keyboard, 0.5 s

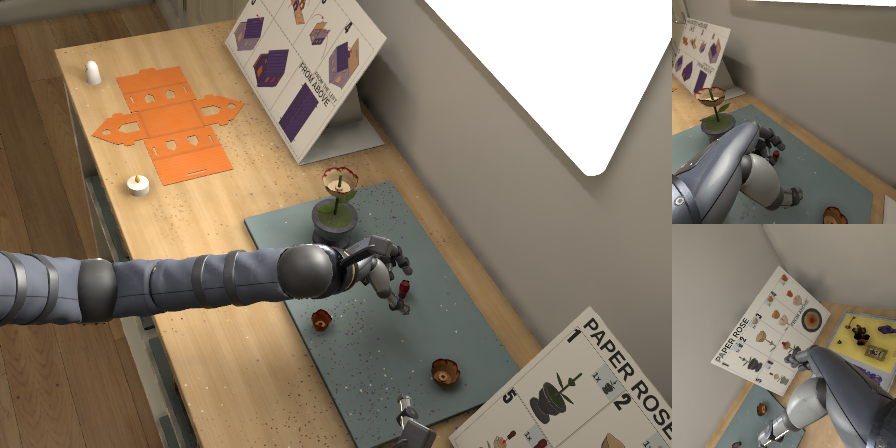R 194 746 374, 31 42 85, 75 44 -49, 96, tips 15 -12 123, 21 106 124, 4 106 125, -13 107 122, -28 104 102. L 199 908 707, 69 72 -9, -12 0 -99, 39, tips 15 -10 125, 15 -84 126, 6 -44 73, -10 -40 65, -21 -39 59. Base. Camera 1034, 8 74 67, 99 -10 0

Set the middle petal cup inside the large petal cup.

L> d35 f42 s62 e10
